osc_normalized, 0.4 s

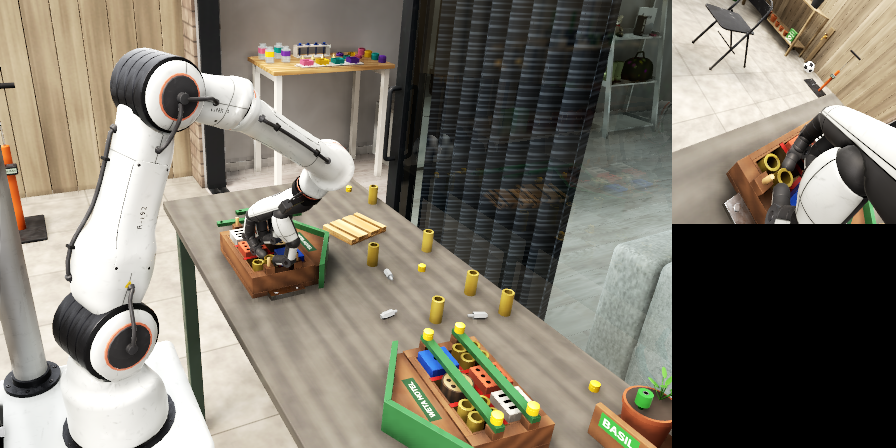R 429 291 57, 0 0 -100, -46 89 0, 8, tips 24 45 154, 25 85 156, 9 64 89, -14 60 80, -31 60 73. Base. Camera 16 -785 720, 42 79 -44, 89 -45 4

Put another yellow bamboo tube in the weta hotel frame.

[0.000, 0.003, -0.029, 0.000, 0.000, 0.000, 0.92, -0.006, -0.043, 0.013, -0.007, 0.040, 0.017, 0.000, 0.000, 0.000, 0.004, 0.007, -0.003, 0.000, 0.000, 0.000, 0.000, 0.000, 0.000]
